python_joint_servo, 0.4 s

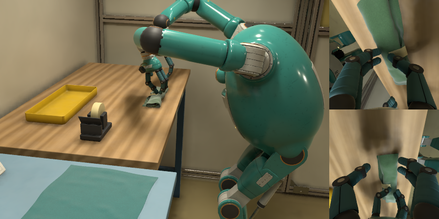R joints 136 62 -102 113 -69 72 72, 452 -113 938, 1 1 -100, -100 -1 -1, 60, tips 0 -39 145, 12 38 146, -12 38 146. L joints 120 43 -86 93 -62 86 50, 426 21 902, -32 0 -95, 88 -39 -29, 13, tips 0 16 146, 12 -13 146, -12 -14 146. Torso joints 401. Base. Camera 149 1434 1364, 16 -92 -36, -98 -19 3
right.servo_j([2.375, 1.088, -1.780, 1.969, -1.208, 1.264, 1.249])
right.gripper.move(0.060)
right.move_thumb(0.000, -0.039, 0.145)
right.move_index(0.012, 0.038, 0.146)
right.move_middle(-0.012, 0.038, 0.146)
left.servo_j([2.092, 0.755, -1.502, 1.626, -1.077, 1.507, 0.873])
left.gripper.move(0.013)
left.move_thumb(0.000, 0.016, 0.146)
left.move_index(0.012, -0.013, 0.146)
left.move_middle(-0.012, -0.014, 0.146)
torso.move(0.401)
base.move(0.000, 0.000, 0.000)

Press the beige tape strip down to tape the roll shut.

right.gripper.move(0.061)
right.move_index(0.012, 0.039, 0.146)
left.servo_j([2.087, 0.739, -1.503, 1.593, -1.082, 1.512, 0.855])
left.gripper.move(0.012)
left.move_thumb(0.000, 0.015, 0.146)
left.move_index(0.012, -0.014, 0.146)
left.move_middle(-0.012, -0.014, 0.147)
